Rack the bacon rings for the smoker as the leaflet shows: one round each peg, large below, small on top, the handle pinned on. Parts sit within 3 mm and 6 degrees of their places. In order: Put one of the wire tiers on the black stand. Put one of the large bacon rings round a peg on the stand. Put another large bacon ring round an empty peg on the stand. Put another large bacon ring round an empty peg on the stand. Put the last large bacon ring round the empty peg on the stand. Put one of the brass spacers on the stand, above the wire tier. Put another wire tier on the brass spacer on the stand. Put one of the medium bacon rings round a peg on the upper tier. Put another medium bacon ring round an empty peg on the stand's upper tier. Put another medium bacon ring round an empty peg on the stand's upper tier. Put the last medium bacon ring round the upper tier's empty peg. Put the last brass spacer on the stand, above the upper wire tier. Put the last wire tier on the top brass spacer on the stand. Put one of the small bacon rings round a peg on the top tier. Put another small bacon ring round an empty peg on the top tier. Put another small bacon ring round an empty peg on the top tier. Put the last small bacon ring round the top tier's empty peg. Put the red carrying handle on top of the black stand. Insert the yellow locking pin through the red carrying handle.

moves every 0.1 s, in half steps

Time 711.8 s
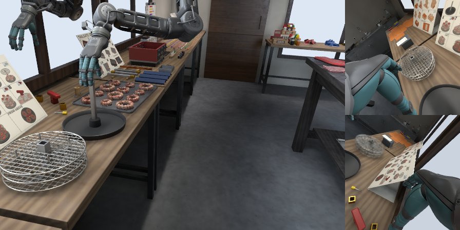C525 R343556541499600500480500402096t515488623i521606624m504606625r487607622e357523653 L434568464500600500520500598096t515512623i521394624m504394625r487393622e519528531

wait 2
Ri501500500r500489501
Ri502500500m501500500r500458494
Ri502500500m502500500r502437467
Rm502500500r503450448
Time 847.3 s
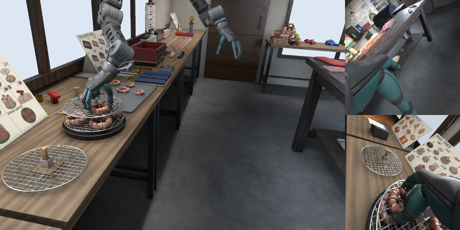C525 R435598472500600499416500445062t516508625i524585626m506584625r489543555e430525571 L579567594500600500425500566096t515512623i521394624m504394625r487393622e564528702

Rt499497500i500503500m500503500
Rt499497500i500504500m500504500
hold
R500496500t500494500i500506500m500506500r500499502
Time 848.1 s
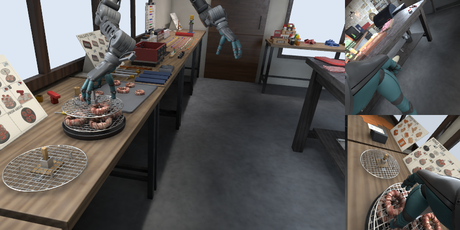C525 R438587475500600499416499445084t515497625i524596626m506596625r490540563e426527574 L579567594500600500425500566096t515512623i521394624m504394625r487393622e564528702

R555454567503500501500r500500504
R562476581
R552496595
R533506602
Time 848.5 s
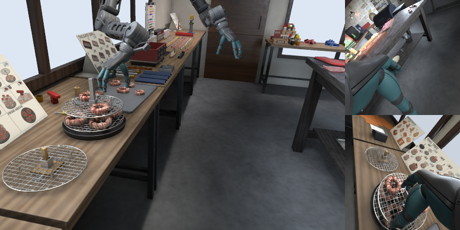C525 R449583492500600500416499445084t515497625i524596626m506596625r490540566e423533583 L579567594500600500425500566096t515512623i521394624m504394625r487393622e564528702

R509516609
R494522609
R485528610e451522582
R484528608e451516582
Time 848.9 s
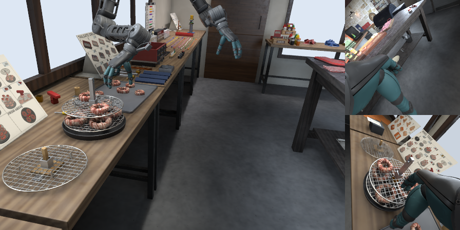C525 R448587514500600499416499445084t515497625i524596626m506596625r490540566e415540600 L579567594500600500425500566096t515512623i521394624m504394625r487393622e564528702

R481526607e455510582
R483526606e459506584
R483526606e461500583
R483526606e461494583
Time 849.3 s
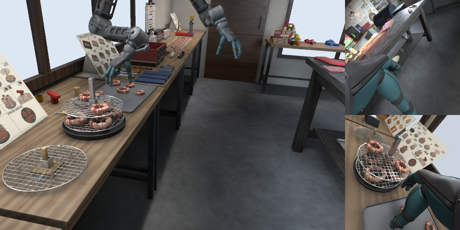C525 R444592536500600500416499445084t515497625i524596626m506596625r490540566e406541617 L579567594500600500425500566096t515512623i521394624m504394625r487393622e564528702

R483526606e462490582
R483526606e464484581
R486526607e454476565
R483526606e447468551
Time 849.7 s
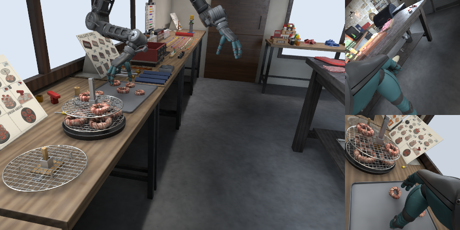C525 R441598559500600500417499445084t515497625i524596626m506596625r490540566e397538633 L579567594500600500425500566096t515512623i521394624m504394625r487393622e564528702

R483526606e453466552
R483526606502502499500e458464549
R486526607e457462537
R484526604e461464535
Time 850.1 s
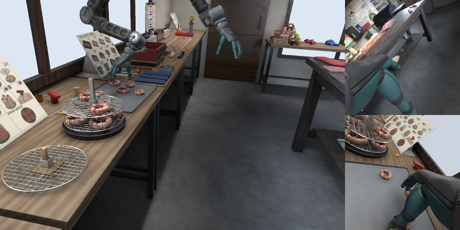C525 R438603580500600500416500445084t515497625i524596626m506596625r490540566e387530642 L579567594500600500425500566096t515512623i521394624m504394625r487393622e564528702

R484528604e472466545
R487530597e479472533
R490536566e486484511
R494538530e493500485
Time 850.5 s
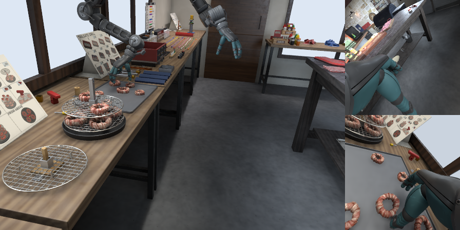C525 R435610597500600500416500445084t515497625i524596626m506596625r490540566e382524649 L579567594500600500425500566096t515512623i521394624m504394625r487393622e564528702

R499526510e499504484
hold
hold
hold
R506518484
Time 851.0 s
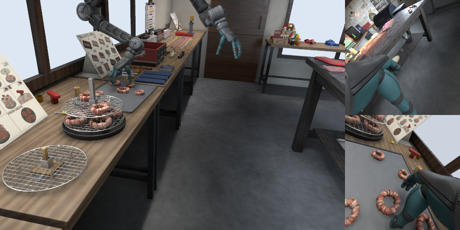C525 R435612598500600500416500445084t515497625i524596626m506596625r490540566e382525647 L579567594500600500425500566096t515512623i521394624m504394625r487393622e564528702

R513536472
R514544474
R508542487
R501528497
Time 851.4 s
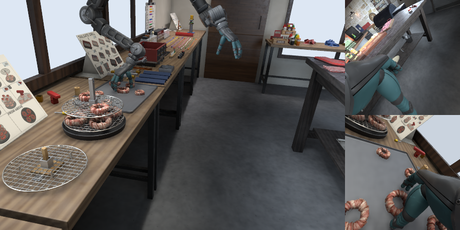C525 R437620593500600500416500445084t515497625i524596626m506596625r490540566e387530644 L579567594500600500425500566096t515512623i521394624m504394625r487393622e564528702

hold
hold
hold
Rt500511500i500489500m500488500
hold
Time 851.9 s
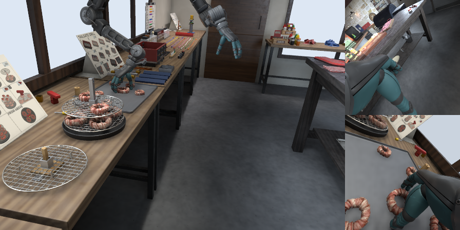C525 R437622593500600500416500445079t515499625i524593626m506593625r490540566e388530644 L579567594500600500425500566096t515512623i521394624m504394625r487393622e564528702

Rt500510500i500490500m500488500
Rt500510500i500489500m500489500
Rt500502500i499500500m500499500
Rt500508500i499500500m500497499r500501498
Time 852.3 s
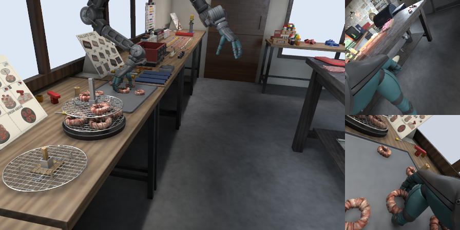C525 R437622593500600500416500445062t515506625i524583626m506584626r490540566e388530644 L579567594500600500425500566096t515512623i521394624m504394625r487393622e564528702

Rt501514499i499498499m500496498r500500497
Ri500496500m500494499r500500497
R500488500t500514499i500493500m500490499r500500497
R499464498t500514499i500491500m500489499r500500497e484490498
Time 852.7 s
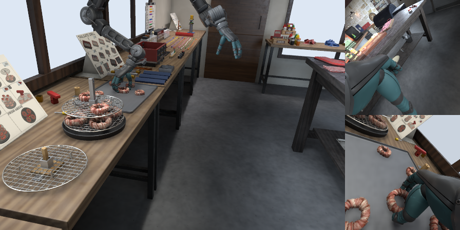C525 R437621594500600500416500445060t516509624i524584626m506585625r490540562e387530644 L579567594500600500425500566096t515512623i521394624m504394625r487393622e564528702

R499438498r500500497e475482502
R499416498r500501497e472478504
R500416500
R500432500
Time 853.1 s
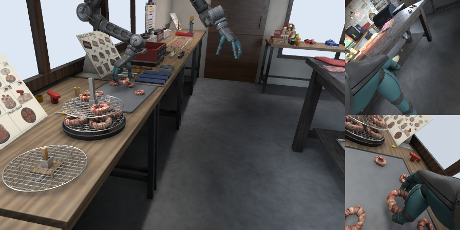C525 R437606593500600500416500445059t515509624i524582626m507583626r490541558e382525645 L579567594500600500425500566096t515512623i521394624m504394625r487393622e564528702

R500458500t499515499i499494499r500501498
R500482500
hold
Rt500515499r500501499
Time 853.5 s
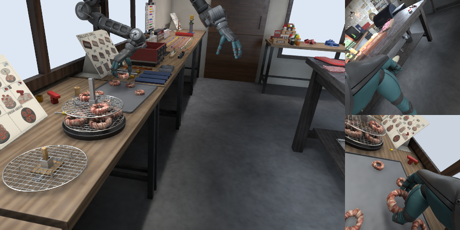C525 R437600593500600500416500445059t515509624i523582625m507583626r490542556e381524646 L579567594500600500425500566096t515512623i521394624m504394625r487393622e564528702

hold
B501500495
B501500481
B500499462
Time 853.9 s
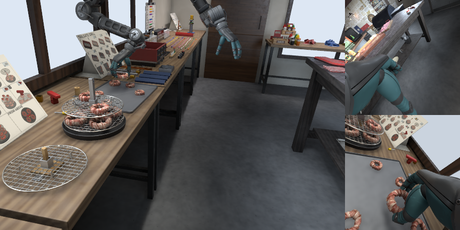C525 R435601594500600500414500448059t515509624i523582625m507583626r490543556e380524647 L576567590500600500427500569096t515512623i521394624m504394625r487393622e564528700

B500500448
B500500446
B500500455
B500500472
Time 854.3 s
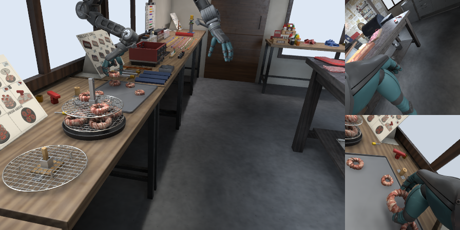C525 R423601600500600500408500461059t515509624i523582625m507583626r490543556e377524660 L562567576500600501438500578096t515512623i521394624m504394625r487393622e566528685

hold
hold
hold
hold
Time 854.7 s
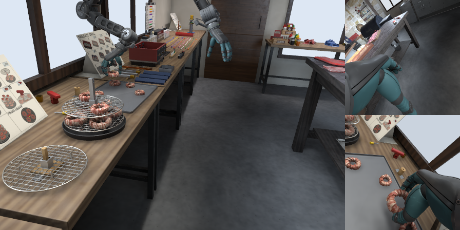C525 R422601600500600500408500461059t515509624i523582625m507583626r490543556e376524661 L562567575500600500438500579096t515512623i521394624m504394625r487393622e566528684

hold
R498496478500492500500
R495492451500482500500
R492486422500472500500
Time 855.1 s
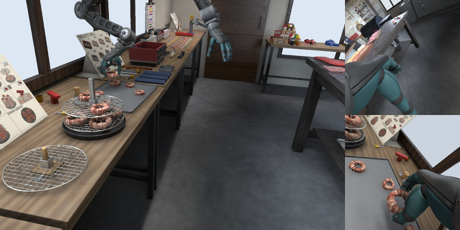C525 R422600593500600500411500454059t515509624i523582625m507583626r490543556e375524658 L562567575500600500438500579096t515512623i521394624m504394625r487393622e566528684

R493484409500466500500
R492482400499462498500e464490426
R490482399499460498500e462484422
R489480398500460500500e464480426
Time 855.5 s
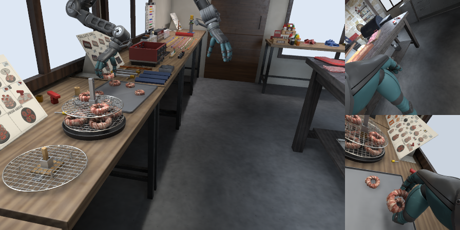C525 R420596573500600500427500432059t515509624i523582625m507583626r490543556e368523644 L562567575500600500438500579096t515512623i521394624m504394625r487393622e566528684

R490482399500462500500e470480429
R491482398499462498500e471474430
R491482398499462498500e474472431
R490482399499462498500e477468431
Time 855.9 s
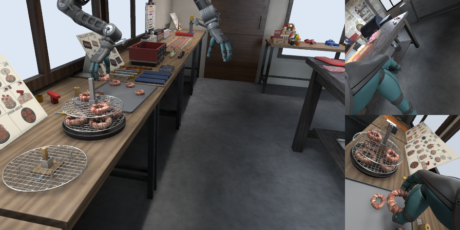C525 R418592552500600501448501414059t515509624i523582625m507583626r490543556e362518629 L562567575500600500438500579096t515512623i521394624m504394625r487393622e566528684

R490482399498462501500e479464430
R490480399498462501500e483462430
R491480398499462498500e486460430
R490482399499462498500e489456431
